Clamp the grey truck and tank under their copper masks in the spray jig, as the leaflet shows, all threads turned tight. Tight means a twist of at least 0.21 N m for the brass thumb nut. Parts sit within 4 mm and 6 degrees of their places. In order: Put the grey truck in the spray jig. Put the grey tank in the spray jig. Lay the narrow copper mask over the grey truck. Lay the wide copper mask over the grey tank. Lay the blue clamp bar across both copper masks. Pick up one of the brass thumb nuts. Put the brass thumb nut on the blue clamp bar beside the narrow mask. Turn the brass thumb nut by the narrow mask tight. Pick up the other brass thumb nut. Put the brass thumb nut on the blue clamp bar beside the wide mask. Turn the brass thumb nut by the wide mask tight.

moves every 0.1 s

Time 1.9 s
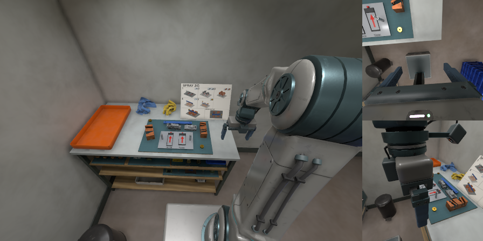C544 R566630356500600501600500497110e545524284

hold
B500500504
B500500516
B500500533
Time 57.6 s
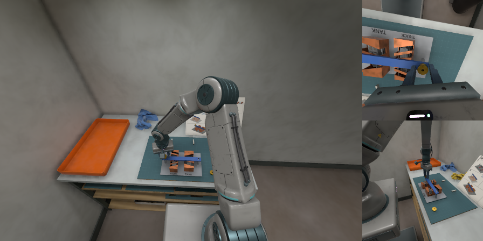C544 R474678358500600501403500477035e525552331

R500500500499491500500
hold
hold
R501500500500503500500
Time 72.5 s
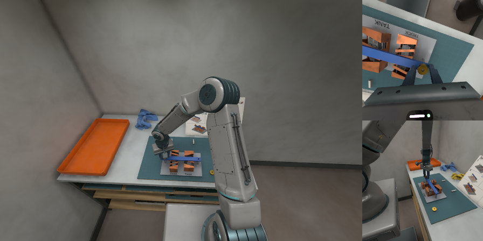C544 R474678357500600501410500457035e526553332

R500500500500460500500
R500500500500473500500
R500500500500486500481
R500500500500495500500
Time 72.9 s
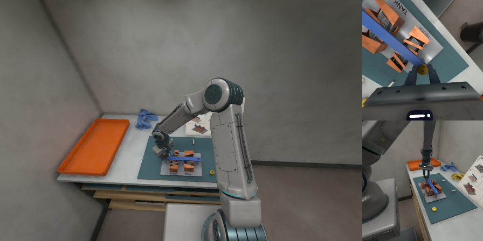C544 R474678357500600501430500428027e531555335

R500500500
hold
R500500500500508500500
R500500500500521500500
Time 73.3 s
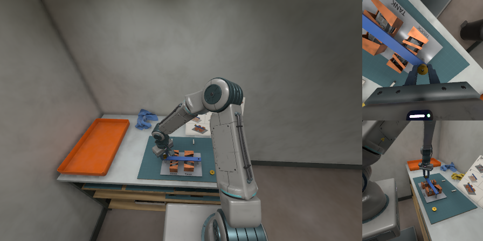C544 R474678357499600501427500431027e530555335

R500500500500535500500
R500500500500547500500
R500500500500553500500
R500500500500555500500
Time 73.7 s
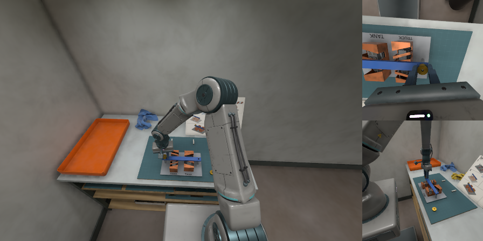C544 R474678357499600501401500489027e524552331

R501500500500556500500
R501500500500556500500e479492487
R501500500500555500500
R501500500500555500500
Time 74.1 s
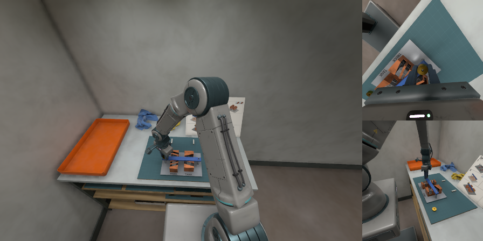C544 R474678358499600501433499575027e516549325

R501500500500555500500
R501500500500555500500
R501500500500556499500
R501500500500556499500
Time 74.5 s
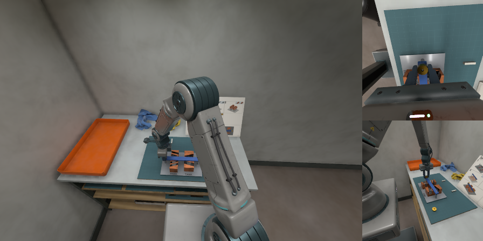C544 R474678358499600501512499599027e509547320

R501500500500555500500
R501500500500555500500
R501500500500555500500
R501500500500555500500
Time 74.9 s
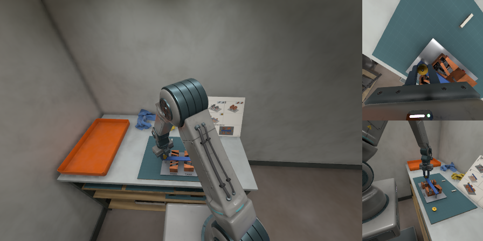C544 R474678358499600501581500558027e501547316

R501500500500555500500
R501500500500555500500
R501500500500555500500e480504487
R501500500500556500500
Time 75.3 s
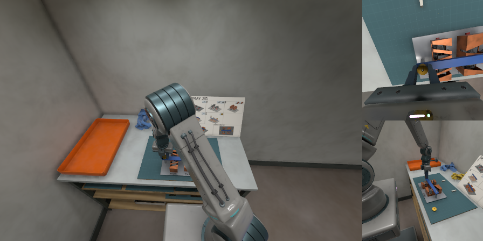C544 R474678357500600501598501478027e494548310

R501500500500556500500
R501500500500555500500
R501500500500555500500
R501500500500555500500
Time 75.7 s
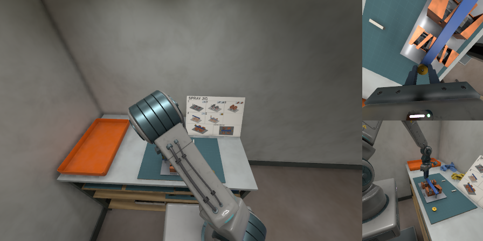C544 R474678357499600500549501413027e486550305

R501500500500555500500
R501500500500555500500
R501500500500555500500
R501500500500555499500
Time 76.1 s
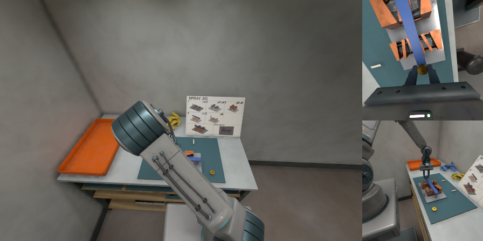C544 R474678357499600501468500405027e478553300

R501500500500556499500
R501500500500556500500e480514486
R500501500500551500500
R500501501500542500500
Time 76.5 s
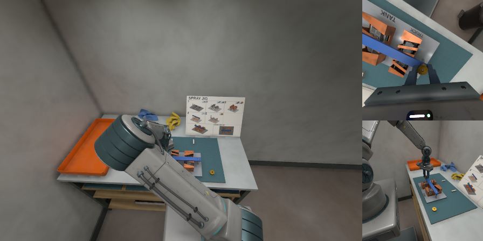C544 R474678357499600500414499448027e470558294

R501501500500529500500
hold
R501500500500503499500
R501500500500501499500
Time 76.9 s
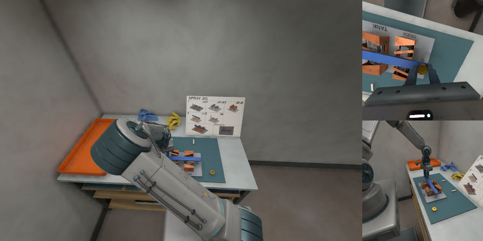C544 R474678357499600500404499472028e468560293

hold
hold
R501500500500500500510
R501500500500500500507
hold
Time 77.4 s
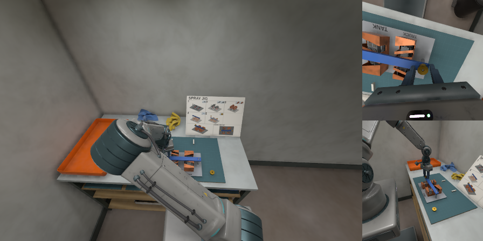C544 R474678357499600500404499472034e468560293

hold
R500500500500493500500
R500500500500480500500
R500500500500467500500
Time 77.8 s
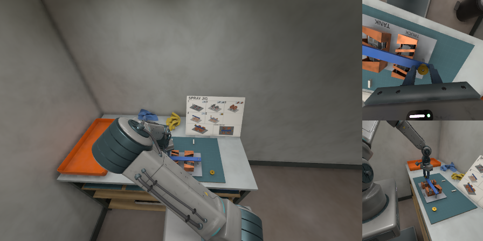C544 R474678357500600500409500459035e470559294

R500500500500457500500
R500500500500453500500
R500500500500455500500
R500500500500464500500
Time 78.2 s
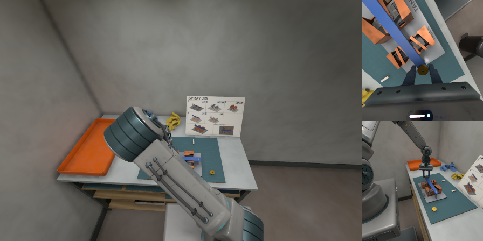C544 R474678357500600501453500412035e476555298

R500499500500476500500
R500499500500486500482
hold
hold
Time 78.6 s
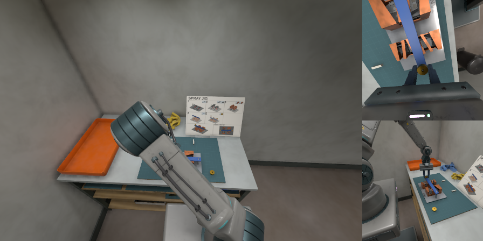C544 R474678357500600501476501403028e478553300

hold
R500500500500507500500e495503497
R500500500500518500500
R500500500500530500500
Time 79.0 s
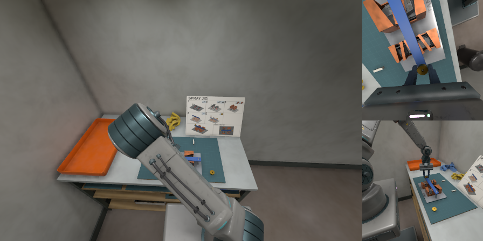C544 R474678357500600501465500406028e476554298

R501500500500540500500
R500500500500542500500
R500501500500536500500
R500501500500524500500
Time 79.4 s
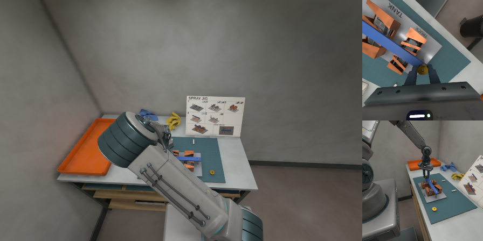C544 R474678357500600500423500436028e472557295

R501501500500511500500
hold
hold
R501500500500500500510
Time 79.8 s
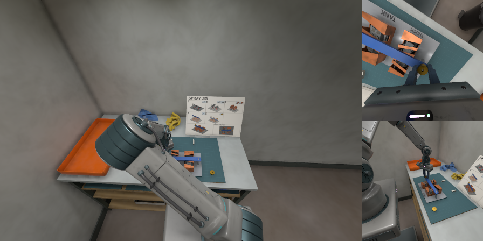C544 R474678357499600500415500448027e471558295

R501500500500500500507
R500500500500498500500
R500500500500486500500
R500500500500472500500
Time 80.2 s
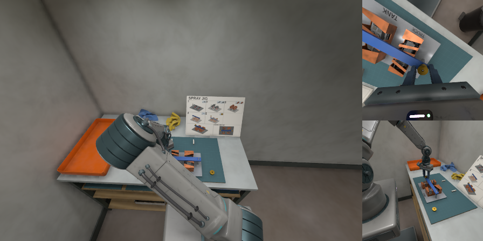C544 R474678357499600500420500441034e472557295

R501500500500458500500
R500500500500449500500e513491509
R500500500500445500500
R500500500500444500500
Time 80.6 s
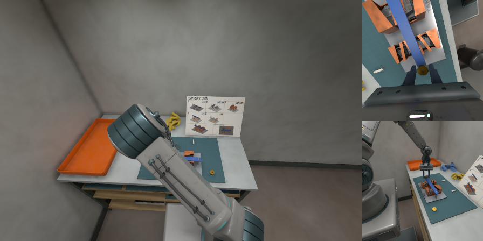C544 R474679357500600500479500402034e477554299

R500499500500444500500
R500499500500445500500
R500500500500445500500
R500500500500444500500
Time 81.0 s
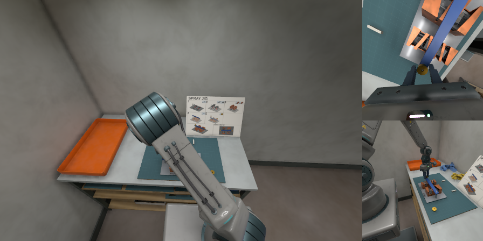C544 R474679357500600501559501419034e486550305

R501500500499444500500
R501500500499444500500
R500500500500445500500
R500500500500445500500
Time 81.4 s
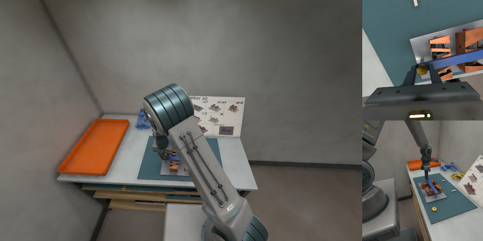C544 R474679357500600501600500490034e493548310

R500500500500444500500
R500499500500445500500
R500499500500449500500
R500500500500456500500e512500508
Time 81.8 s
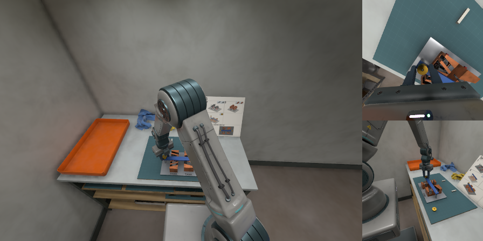C544 R474678357500600501575499566034e501547315

R500500500499468500500
R500500500499480500482
R500500500500491500500
hold
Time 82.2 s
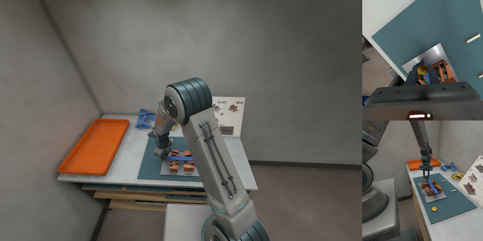C544 R474678357500600500549500587027e504547317

hold
R500500500500502500500
R500500500500514500500
R500500500500529500500
R500500500500542500500
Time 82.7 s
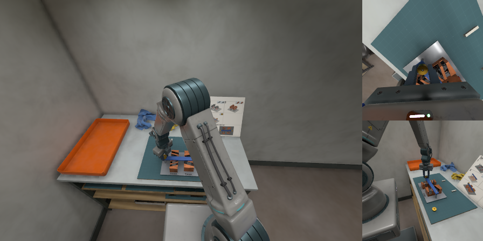C544 R474678357500600500565500576028e502547316

R501500500500551500500
R501500500500555500500
R501500500500555500500
R501500500500555500500
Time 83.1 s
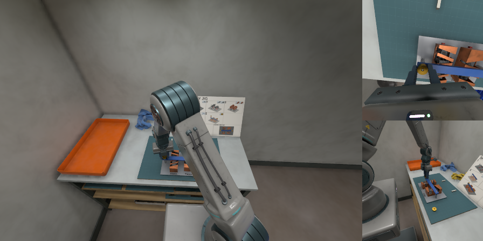C544 R474678357499600500600500507028e495547312

R501500500500555500500e480504486
R501500500500556500500
R501500500500556500500
R501500500500555500500
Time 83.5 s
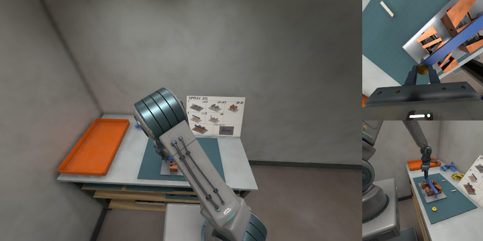C544 R474678357499600500579501439028e487549306

R501500500500555500500
R501501500500555499500
R500501500500555500500
R500501500500555500500
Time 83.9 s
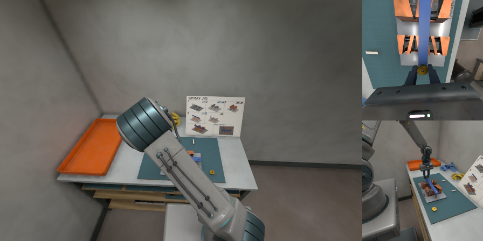C544 R474678357499600501498500400028e480552301

R500500500500554500500
R500500500500547499500
R500500500500535500500
R500500500500520500500
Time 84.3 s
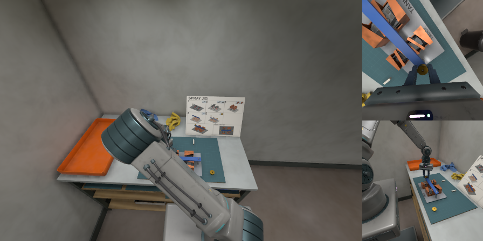C544 R474678357499600501436500423028e474556296

hold
hold
hold
R500500500500500500511
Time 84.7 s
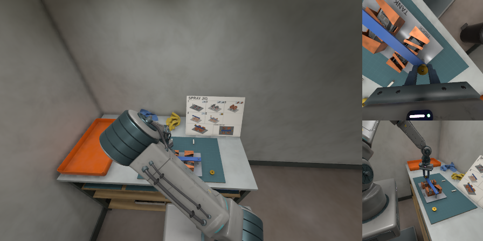C544 R474678357499600500431500428028e473556296

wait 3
R501500500
hold
hold
R500500500
hold
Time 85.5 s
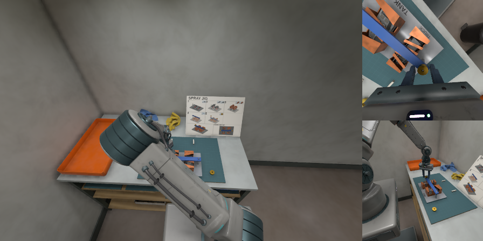C544 R474678357499600500431500428039e473556296

R500495500
R501486500500499500500
R505477499500493500504
R511470497500483500500e515479489
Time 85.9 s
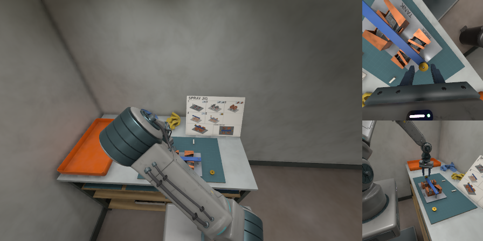C544 R475673357500600501434500425043e475553294

R518471496500472500503
R525479494500461500500
R530488494500454500503
R531495493500451500500
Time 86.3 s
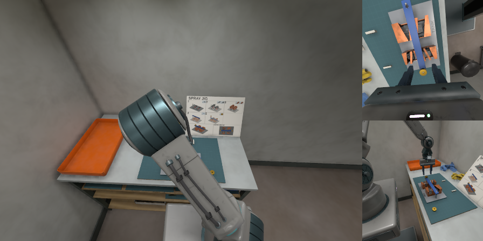C544 R485663355499600501483501401049e488542293

R531499492500451500500
R530500493500451499500
R531500493500451499500
R531500493499451500500
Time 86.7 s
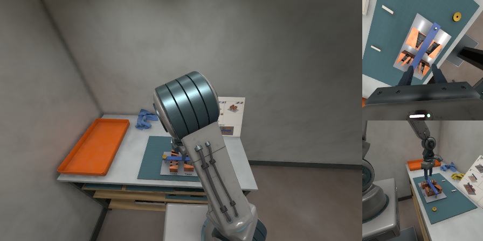C544 R500663352500600501562501422049e502536297

R531499493499450500500
R531500493500450500500
R530500492500451500500
R530500493500451500500
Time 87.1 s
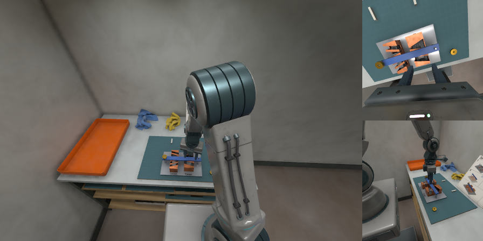C544 R514663349499600501599501485049e516532299

R531500494500451500500
R531500493500451499500e523496500
R531500493500451499500e521496499
R530500493500451500500e523497499
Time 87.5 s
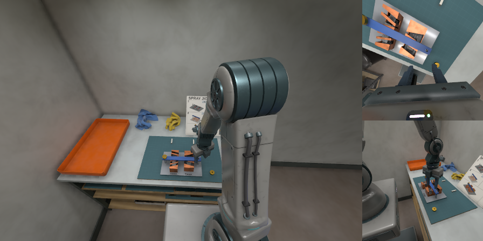C544 R528663346500600501583500556049e527530300

R531501493500451500500
R531503493500450500500
R529511493500452500500
R528525493500455500500
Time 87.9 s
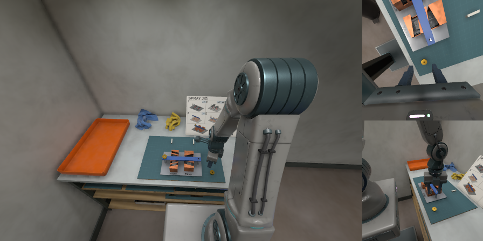C544 R541667343499600501525499597049e538529301

R522535496500464499500
R514541497500477499500
R506537498500488500500
R503527499500495500500
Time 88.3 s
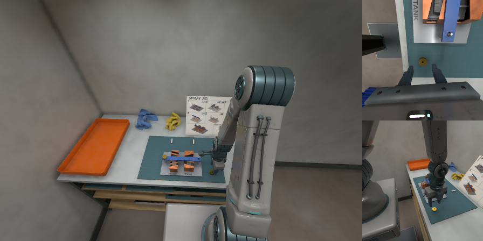C544 R546683342500600500494500600049e545539317

R501515500
R500506500
R500501500
hold
hold
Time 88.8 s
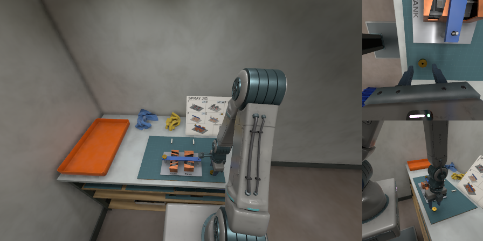C544 R546686342500600501493499600049e545542321

hold
R500506500
R500512500500501500500
R500518500
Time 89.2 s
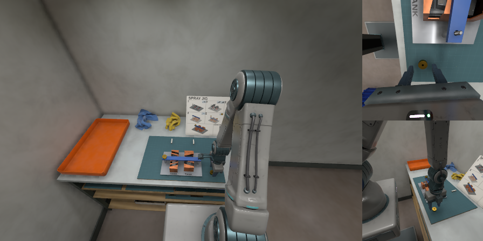C544 R546689342500600501494499600049e546544323

R500520500
R500516500
R500511500
hold
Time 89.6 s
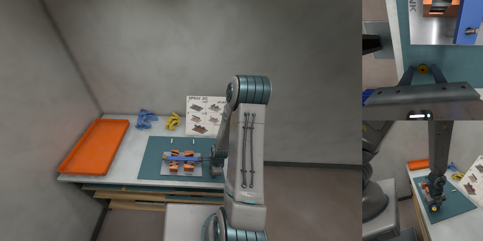C544 R546696342500600501494499600049e546550330

R500501500
R500500500
R500500500500500500467
hold
hold
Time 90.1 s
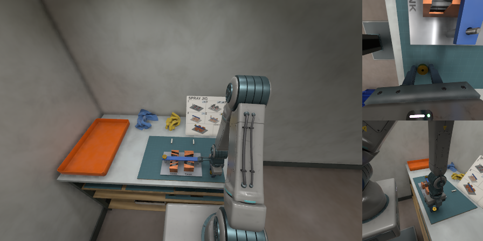C544 R546696342500600501494499600027e546550330

hold
hold
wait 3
R500491500
R500480500500499500500
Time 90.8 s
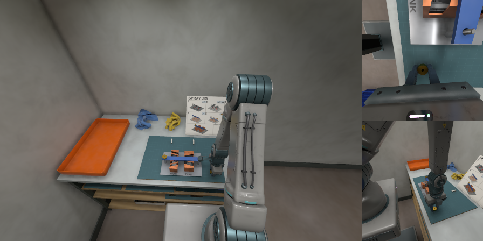C544 R546693342500600501494499600027e546549329

R498466501500494500500
R495457504500488500500
R489456507500475500500
R484462511500463500500e499479467
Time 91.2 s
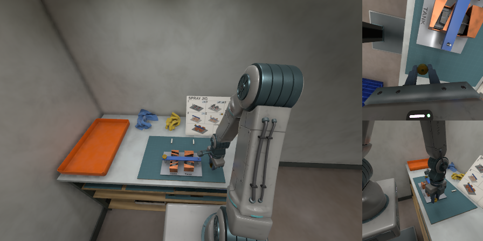C544 R543675344500600501466499594027e545536313

R482476514500456500500e501490483
R480489514500453500500e504499497
R479497515500452500500e505504505
R479500514500452501500e505506509
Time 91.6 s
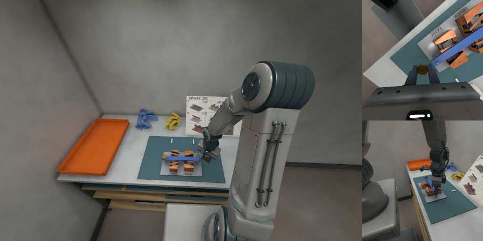C544 R534671350500600501413500549027e546534310

R481501513500454501500
R483501512500458500500
R486502510500467500500
R489502508500476500500
